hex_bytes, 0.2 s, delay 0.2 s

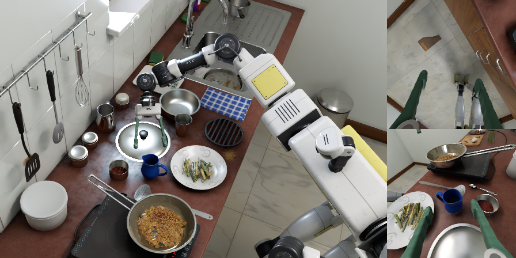R -16 1336 1204, 15 61 -77, -98 0 -18, 101. L 328 1266 498, 5 100 2, -40 0 91, 124. Camera 2298, 8 71 70, 99 -12 0

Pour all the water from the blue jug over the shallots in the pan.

7DC80B8558008008002F78007FF800800800800000
